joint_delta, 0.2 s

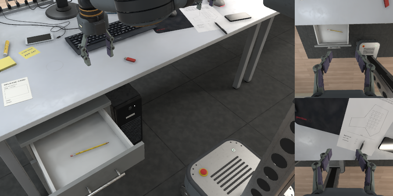R joints 41 3 53 4 -93 2, 623 -235 380, 3 3 -100, -6 -100 -4, 72. L joints -16 89 102 86 -74 13, 409 475 484, 0 0 -100, 0 -100 0, 69. Torso joints 786. Camera -239 753 974, 58 -42 -70, -59 -81 0

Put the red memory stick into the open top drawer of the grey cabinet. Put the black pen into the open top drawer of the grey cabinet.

R363568651597521549468 L493511501505509503471
